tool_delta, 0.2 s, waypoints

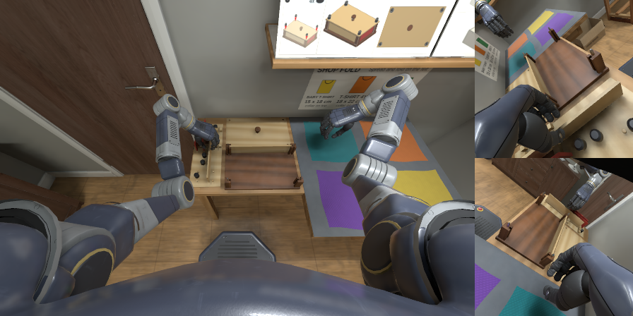R 373 553 419, -1 100 -1, -100 -1 1, 15, tips 15 32 124, 21 62 125, 3 62 125, -13 62 122, -27 64 109. L -129 629 417, 0 100 0, -100 0 8, 19, tips 15 -29 125, 21 -64 125, 4 -64 125, -13 -65 121, -28 -66 109. Base. Head 0 60. Camera 725, 0 87 50, 100 0 0

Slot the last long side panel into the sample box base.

R500500500t500501500i500500500m500500500r500500500l499500500 L500500506500500500499t499500500i500500500m500500500r500500500l500500500 B500500500 E500500
